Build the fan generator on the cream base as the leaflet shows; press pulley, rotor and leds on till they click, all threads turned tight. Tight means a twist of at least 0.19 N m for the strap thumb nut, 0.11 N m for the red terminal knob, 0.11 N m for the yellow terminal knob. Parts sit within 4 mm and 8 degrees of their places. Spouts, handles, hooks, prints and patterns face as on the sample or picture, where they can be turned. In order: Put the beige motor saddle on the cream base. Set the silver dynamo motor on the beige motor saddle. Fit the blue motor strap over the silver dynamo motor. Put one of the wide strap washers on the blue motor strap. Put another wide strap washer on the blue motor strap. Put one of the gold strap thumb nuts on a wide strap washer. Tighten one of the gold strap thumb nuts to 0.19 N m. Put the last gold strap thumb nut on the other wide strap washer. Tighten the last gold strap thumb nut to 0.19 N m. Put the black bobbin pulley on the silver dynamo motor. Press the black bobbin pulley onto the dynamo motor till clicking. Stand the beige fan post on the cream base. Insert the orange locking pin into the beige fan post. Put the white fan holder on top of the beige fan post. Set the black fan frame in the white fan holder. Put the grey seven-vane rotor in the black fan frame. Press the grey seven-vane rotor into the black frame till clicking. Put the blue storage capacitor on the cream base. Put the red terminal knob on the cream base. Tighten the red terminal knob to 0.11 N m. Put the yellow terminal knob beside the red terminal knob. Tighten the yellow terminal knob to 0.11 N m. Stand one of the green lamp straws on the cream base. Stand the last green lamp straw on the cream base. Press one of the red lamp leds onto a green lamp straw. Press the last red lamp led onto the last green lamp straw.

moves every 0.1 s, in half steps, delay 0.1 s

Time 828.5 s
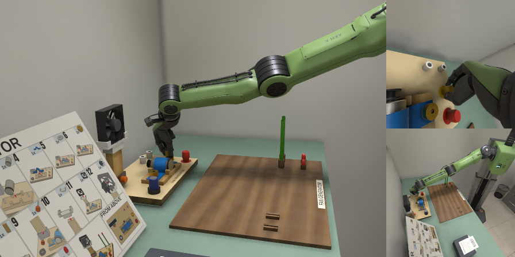C515 R476596519522597512452500588013t517532624i524561625m505560625r490542556e550533483

R500496502497520510500
R500496502497520510500
R500496502497520510500
R500496502497520510500t504547471i496475488r500501499
R500496502497520510500
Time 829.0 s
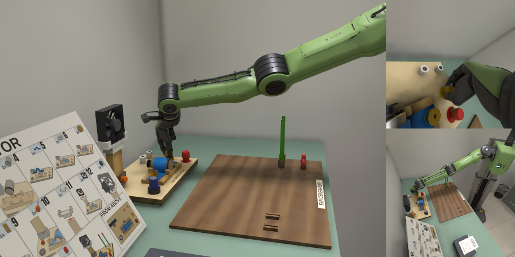C515 R476596519515599505468500595013t516532624i524561625m505560625r490542556e549532483

R500498502497520510500
R502498502497520510500
R502498500499520510500
R502498500499520510500
R502498500497516508500
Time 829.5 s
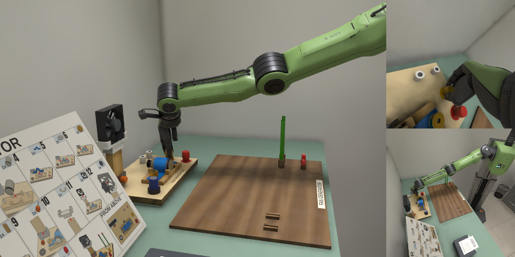C515 R476596519507600502485499599014t514531624i522561625m505560625r490543555e549532483

hold
hold
R502498500499512506500
R502498500498522512500
R504498501498528516500
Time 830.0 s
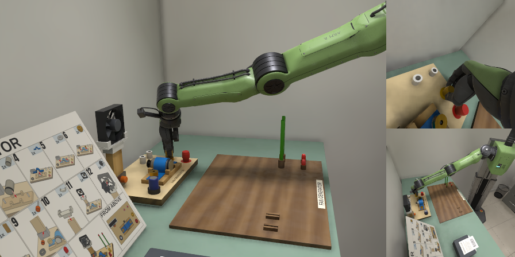C515 R476596519502600501495499600014t512531624i522561625m505560625r490543555e549532482

R504498501500528516500
R504498501500528516500
R504498499500526516500
R504498499499518510500t512547472
hold
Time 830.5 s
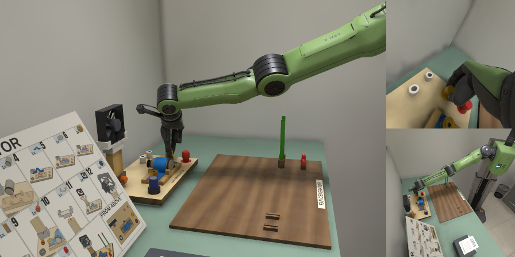C515 R475596520489599503518499598013t508532623i522560625m506561625r490543555e549533482

hold
R502498500498498500500t511538482i498481492m499479490
R504496501498496498500t503514496i500493498m500492497
R502496500t499500500i500501500m499501500
R500496500498496498500t498499500i499502500m498502500
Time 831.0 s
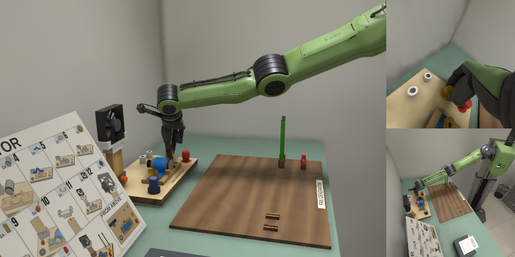C515 R476595520490599502518499598015t510531624i524561625m508561625r490543555e549532482

R502498500499490494500t498498499i499503500m499504500
R502498500498480488500t499497499i499504500m500504500
R498500500498470484500t503492500i500509500m500507500r500498504
R496500499499462480500t505494501r500497506
R494500499501452476500t505497501i501503500r500497507
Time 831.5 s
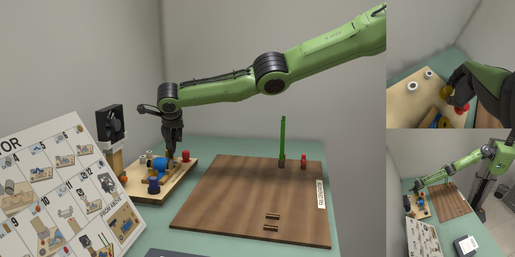C515 R476595520500600500502500600029t510524623i523569625m506568625r490542557e548531482

R494500497504444472500t503500501i501500500r500499506
R496500497508444473500t502501500r500500504
R496500497507452477500r500500503
R496500497506464483500
R498500498506474489500t501504500i500496500m500496500
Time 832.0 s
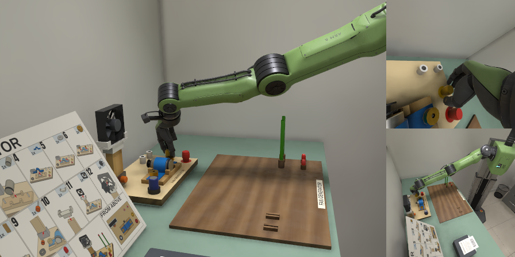C515 R476595520521597510456500590032t514523624i524570625m506570625r490540566e550533483

R500500498503486494500m500495500
Rt500504500i500495500m500495500
Rt500504500i500495500m500495500
Rm500495500
Rt500501500i500495500m500495500
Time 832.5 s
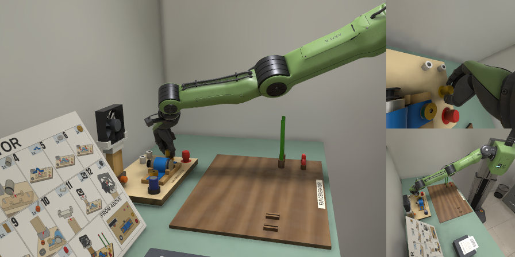C515 R476595520523596513450500587020t515528624i524564625m506563625r490540566e550533484

R500500500t500498500i500500499m500498500
Rt502519494i498491497m500492496r500500499
Rt505539483i497482493m499483491r500500497
Rt508550470i496475489m498477486
Rt508548471i496475489r500500497
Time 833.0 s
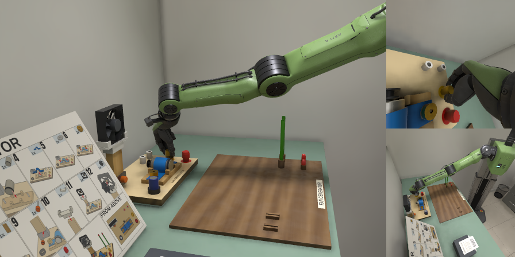C515 R476595520523596513450500587015t514531624i524562625m506560625r490540564e550533484

R498498500500502502500t509548471i494474489m498477487r500500497
R496496499497508504500i491476489
R498496500497514508500t511547470r500500497
R500496500497518510500
R500496500497520510500t513548470i494475488r500501497
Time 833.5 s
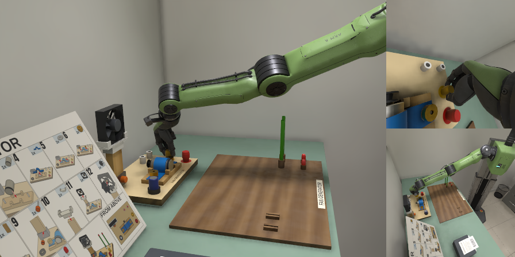C515 R476596520521597510457500590013t511532623i525560625m507559624r490540560e550533484

R500496500495520509500
R500496500495520509500
R500496500497520510500t515547470r500501499
R500496500497520510500
R500496500497520510500
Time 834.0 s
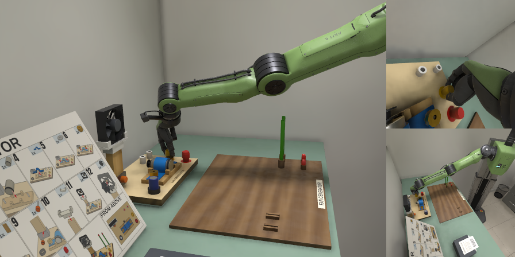C515 R476596520513599504474500597013t511532623i525561625m506559624r490542557e549532483

R500496500497520510500i495473487r500501499
R500498500498520512500
R500498500499520510500
R498498500499514508500
hold
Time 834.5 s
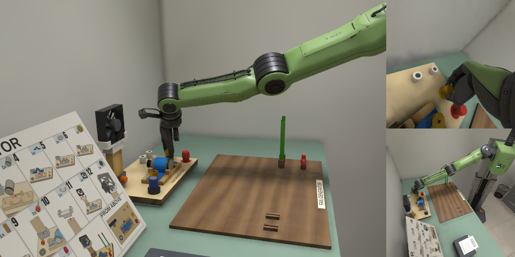C515 R476596520506600501489499599013t512532623i524562625m506559624r490543556e549531482

Rt515547470i495472486
hold
hold
R498498500499512506500
R500498500498522512500t516548469
R500498500498528514500
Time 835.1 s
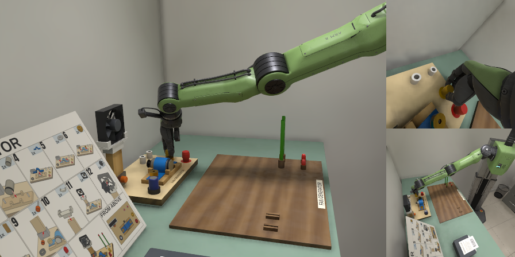C515 R477596519503600501495499600013t512532623i526561625m506559624r490543556e549532482

R500498500500530516500
R500498500500530516500
R500498500502528516500i493471485
R498498500500518512500
R498498502
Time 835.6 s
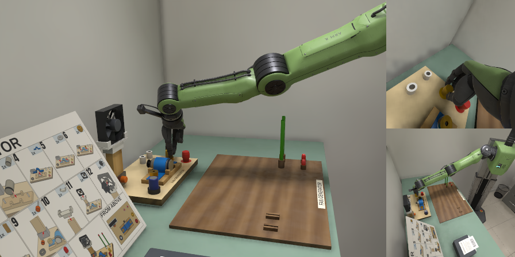C515 R477596519491600502518499598012t510533623i526561625m506559624r490543556e549533482

Rt519547469
hold
R498498502499504504500
R498498500501514510500t520547469i493470484
R500498500504524517500
R500498498505530521500
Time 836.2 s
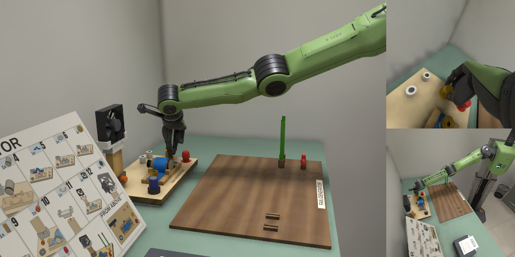C515 R477595519487599504524499597012t510533623i525562625m507559624r490543556e550533482

R498498500505528521500
R496498499502518514500
R494498501501508508500
hold
hold
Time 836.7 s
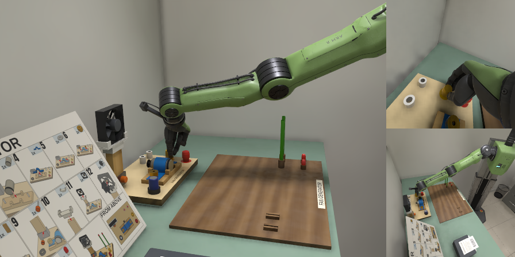C515 R477596519478597509538500593010t509535622i524561625m507558624r490543556e551535483

R494498501500500500500t517537480i496476489m498483491
R496498501500498500500t506513496i498492497m499494497
R494498501500498500500t500499500i499501500m501501500
R494498503500496500500t500497500i499502500m502503500
R492498503499492496500t501496500i499502500m501504500
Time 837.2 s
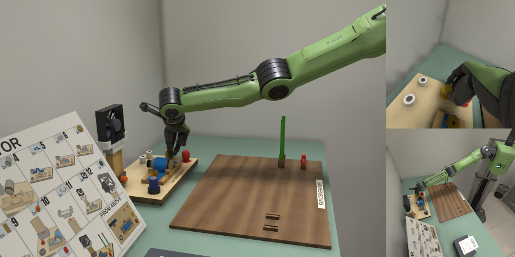C515 R477596519479597509536499593014t508533622i524564626m507560624r490543556e551535483

R491498505497484492500t502496500i499503500m500504500
R491498505496476485500t505490502i499508500m500510501r500498504
R494498503495468481500t507490502m499511501r500499505
R494498501496456473500t506493502i500503500m499508501r500500506
R494498501496446469500t503499501m499502501r500499506
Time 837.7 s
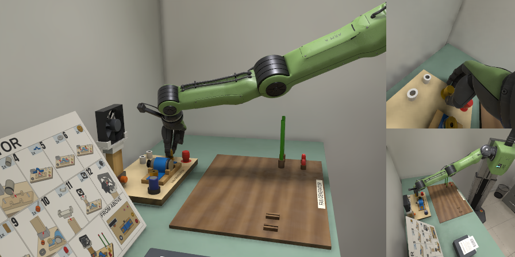C515 R476596519490599502517500599034t513522624i523571626m507571625r490541560e549532482

R494498499500438468500m500498500r500499505
R494500499505436466500t500502500
R496502497506442471500
R496502497507452477500
R497500495506464483500
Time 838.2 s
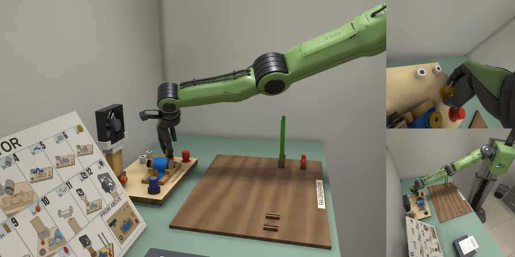C515 R476596520517598506465500594032t515523624i523570626m506570625r490541566e549532483

R498500498506474489500t500504500i500495500m500496500
R500500498505486495500t500505500i500494500m500495500
Rt500505500i500493500m500495500
Rt500505500i500493500m500495500
R500500500498502500500t500504500i500494500m500495500
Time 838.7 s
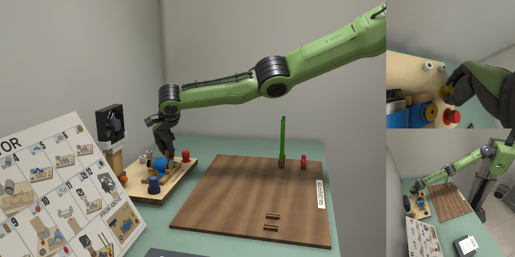C515 R475595519522597513450499587021t515528625i524563626m506564625r490541566e550534484

Rt499500500i500498499m500495500
Rt500501500i500497499m500499500
Rt502521493i498487496m500492496r500500499
Rt505540481i496478491m499483490r500500497
Rt507551469i495471486m498476486
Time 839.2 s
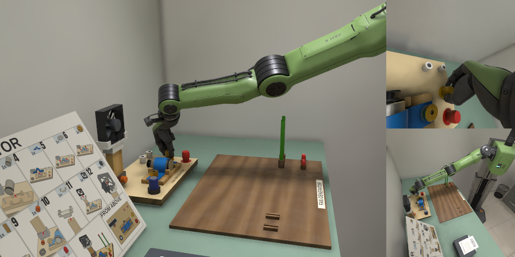C515 R475596519522597512451500587016t515530624i523562626m506561625r490541565e550533483

Rr500500497
Rt507546473m498478488r500500497
Rt507547472
R500496500500504502500t508548470i495471486m497477487r500500497
R500496502497512506500r500501497
R500496502497516508500
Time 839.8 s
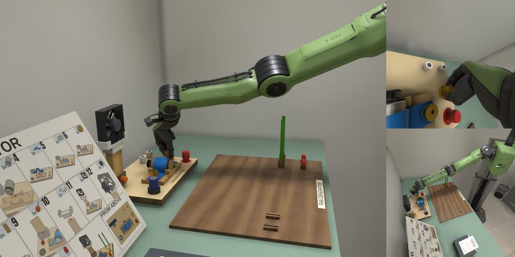C515 R476596519521597512453500588015t515531624i524561626m507561625r490541559e550533483

R500496502495518509500
R500496502495518509500r500501498
R500496502497520510500
R500496500497520510500
R500496500497520510500t511549469m497476486r500501499
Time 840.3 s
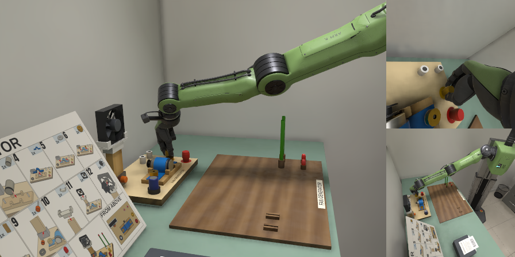C515 R475596520515599505468499595014t512531624i524560626m508561625r490542556e549532483

R502496500497520510500
R502496500497520510500
R502496500497520510500t515549469
R504496501497520510500
R504496501499516508500
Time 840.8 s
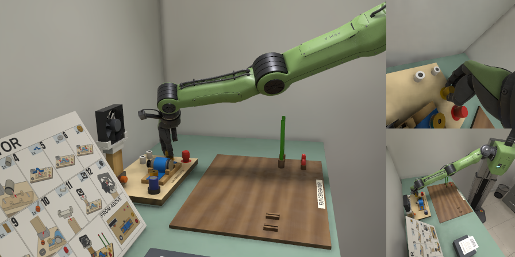C515 R475596520507600501485500599013t509531623i524559625m506561625r490543556e549531482

hold
Rt518549469
hold
Rt519549468
R502496500497508504500
R504496501498522512500
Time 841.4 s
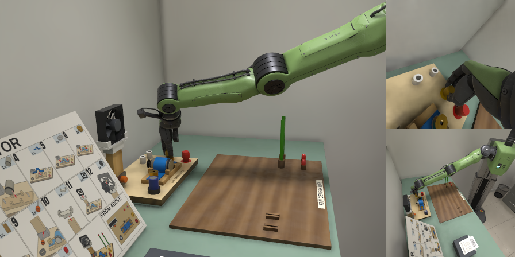C515 R475596520504600501490499599013t508532623i524558625m506561625r490543556e549531482

R504496499498526512500t520549468
R502496498499516508500
Rt522549468m498474485
hold
hold
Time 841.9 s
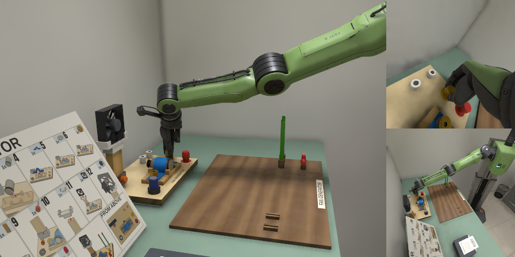C515 R475596520498600500502500600012t507532623i524558625m507562625r490543556e549532482

R500496500499490494500t514528489i497486494m499486494
R500496500500480488500t500501500i500499500m500499500
R500496500500476486500t500499500i500501500m500501500
R498498500502476488500t499498499i499503500m500503500
R500498500501484492500t499498499i499503500m500504500
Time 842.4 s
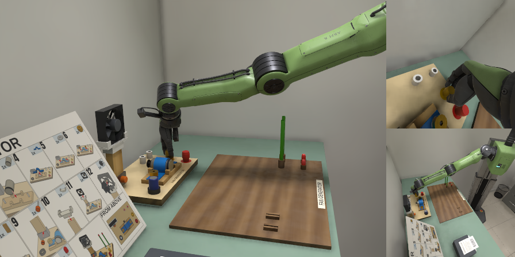C515 R475596520506600501486500599018t507529624i525560626m507563625r490543556e549531482

Rt502494500i500508500m500508500r500499502
Rt505491500i500511499m499508500r500498506
Rt506494501i499508499m499504500r500497507
Rt505498501i499504500r500498506
Rt503501501r500499505
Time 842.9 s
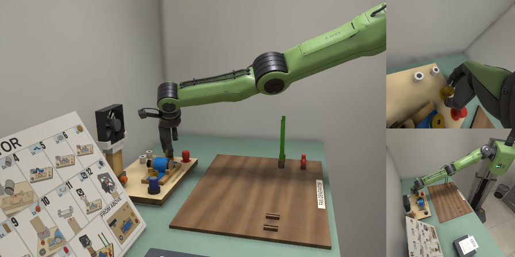C515 R475595520508600502483500599035t513521624i524571625m506571625r490540562e548531483

R500500498
Rt501501500
R500502498
Rm500501500
hold
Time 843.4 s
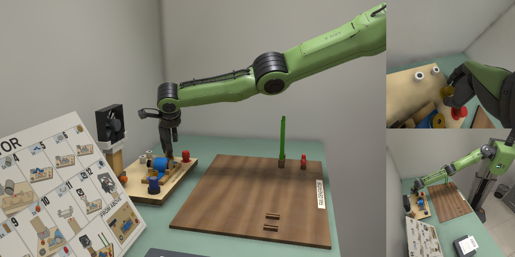C515 R475596520508600502483500599034t514522624i524571625m506571625r490540566e549531482

hold
R487480490507496507500
R475462478512492516500t501502500i500498500m500498500
R469448461515488524500t501510498i500495499m500496499
R475444446516486529500t500502500i500498500m500498500
R488446428514482530500t501511498i499494499m500495499r500500499
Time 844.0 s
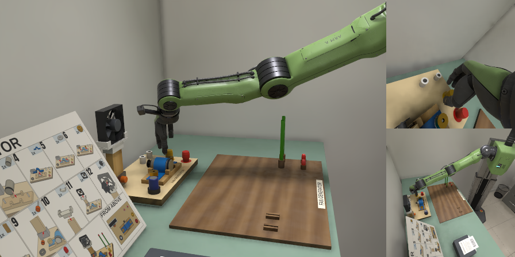C515 R470588514495599510478489597026t515527623i524568625m506569625r490540566e554537488

R502452415510478530500t500496501i500501501m500500501r500500501
R515460405506476531500m500501501
R526468401500476530500r500500501
R534476400494476529500
R540482403490474529500
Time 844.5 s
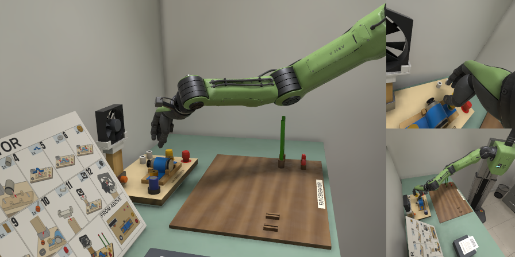C515 R472577492466593512464475590029t515525624i524569626m506569625r490540566e565543499

R545486409486474526500
R544490415483474524500
R541494421479474521500
R539496427477472519500
R536500432475472517500
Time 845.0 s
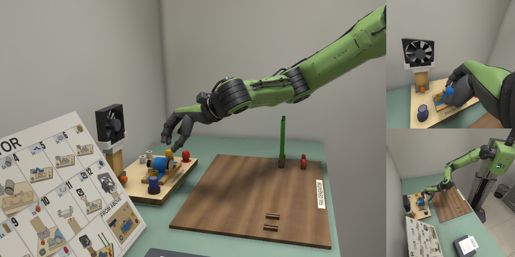C515 R483574470446583490450478584029t515524624i524569626m506569626r490540566e573542509

R533502438474472514500
R530504442474472511500
R526506445475472507500
R524510447473472504500
R523512451474470500500
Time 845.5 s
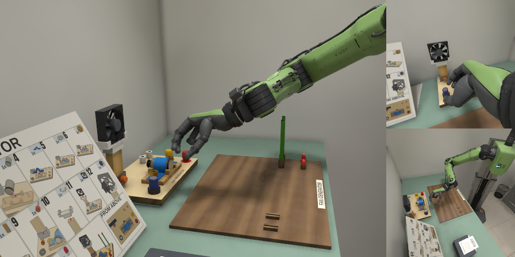C515 R490573453444572458432489573029t515524624i524569626m506569626r490540566e576535517

R525514453474470498500
R525512453474470496500
R527512453477470495500
R529512452477468495500
R532510448476468497500
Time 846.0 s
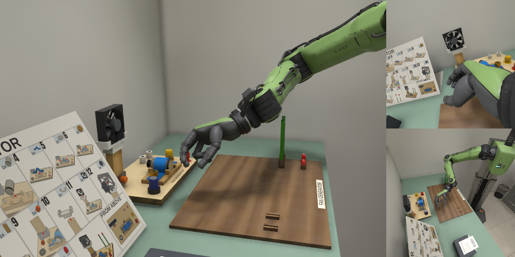C515 R497576440460560430415505553029t515524624i524569626m506569626r490540566e577530520

R534508446476470497500
R539504439474472500500
R546500432471472504500
R551496426471474508500
R553494423470478512500
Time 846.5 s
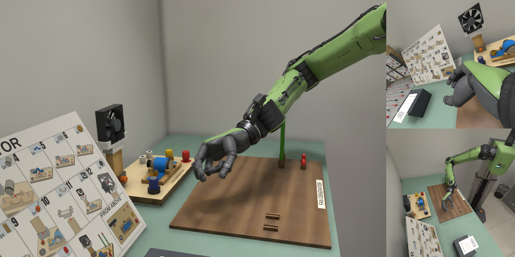C515 R508577423481541411405514526030t515524624i524569626m506569626r490540566e584543517

R556488417468484514500
R559482413468488516500
R560470416471490518500
R560458418475494517500
R555440425480500513500
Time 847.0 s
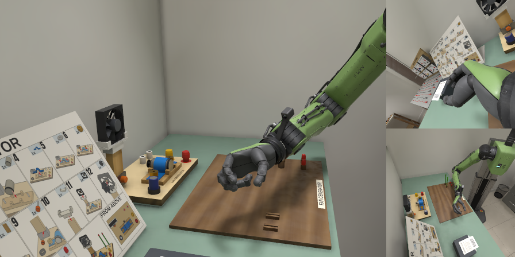C515 R523571401489513401401505511030t515524624i524569626m506569626r490540566e601567500

R550428434484504510500
R544418446489506507500
R540418459492506503500
R532426472494506501500
R525442481
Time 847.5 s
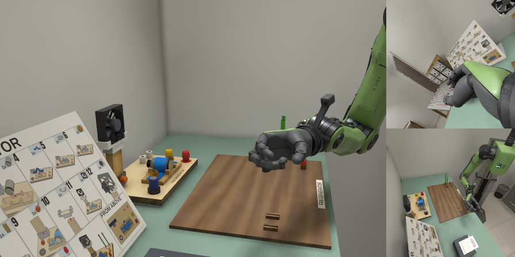C515 R535551386484501401401500516030t515524624i524569626m506569626r490540566e612577481

R513468492498502500500
R506490499
hold
R500500502500500500500
hold
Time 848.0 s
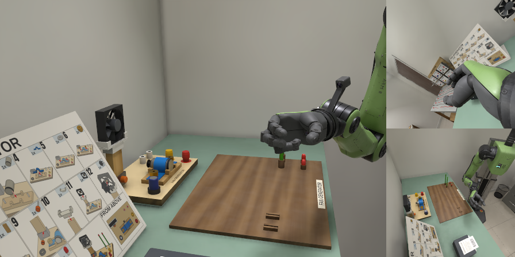C515 R537545385483500402402500517030t515524624i524569626m506569626r490540566e614578477

B499500499
B492500492
R500500500 B478500477
B462501460
B449502446
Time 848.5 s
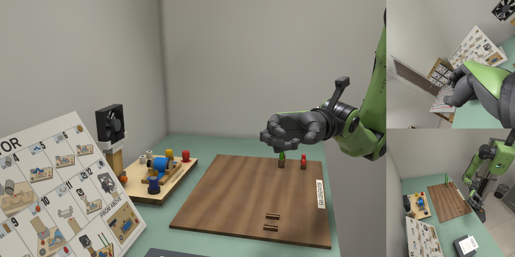C515 R540546396477500403403500523030t515524624i524569626m506569626r490540566e622578485

B442503440
R504498503 B440503438
B445503443
B454502452
B467501466
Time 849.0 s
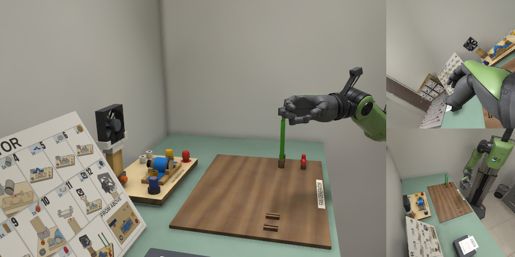C515 R558545437459500409409500541030t515524624i524569626m506569626r490540566e656578509

B482501483
R493504493 B495501490
B501500484
B501501467
R502498502 B500501451
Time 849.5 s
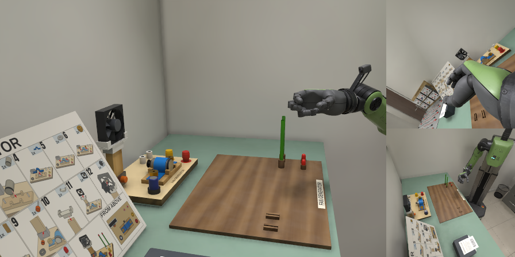C515 R561545448452500412412500548030t515524624i524569626m506569626r490540566e665579513

B500501439
B500501431
R498502500 B500501426
B500501426
B500501429
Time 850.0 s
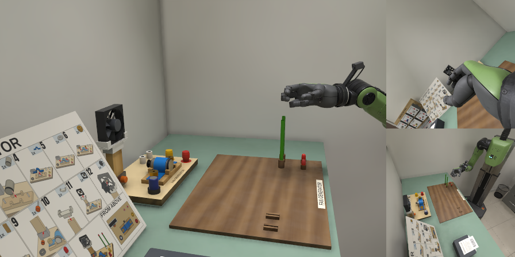C515 R564545480433500426426500567030t515524624i524569626m506569626r490540566e679578520

B500501436
B500501447
B500501461
R498500498 B500501477
hold
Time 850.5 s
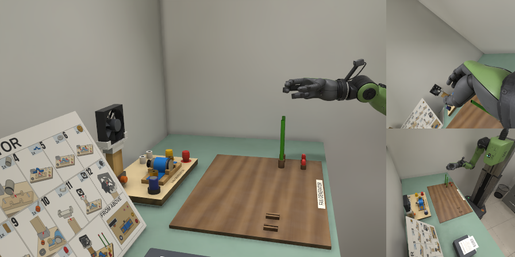C515 R571545506420500440440500580030t515524624i524569626m506569626r490540566e690578522

R499500496
hold
hold
hold
hold
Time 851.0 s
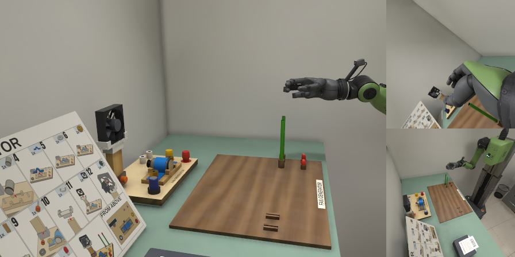C515 R571545506420500441441500580030t515524624i524569626m506569626r490540566e690579521

R499522510502498500500 B500500500
R495548522502496498500
R497570536502494498500
R500576544502492498500
R502576547500492498500
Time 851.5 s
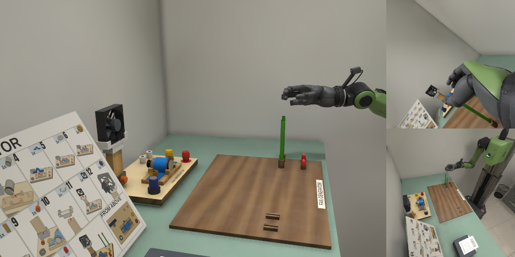C515 R571555511422501438438499578030t515524624i524569626m506569626r490540566e695575531

R504570543498494498500
R500498498500500500500
R502502502
hold
hold
